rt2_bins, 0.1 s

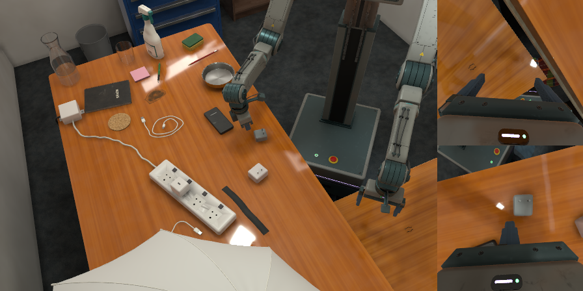R 540 -291 48, -12 16 -98, 79 61 0, 0. L 724 240 36, 0 0 -100, 0 -100 0, 110. Camera 1492 96 1282, -53 -30 -79, -38 92 -9

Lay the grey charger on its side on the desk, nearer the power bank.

0 129 130 128 137 135 127 162 128 128 128 128 128 128 0
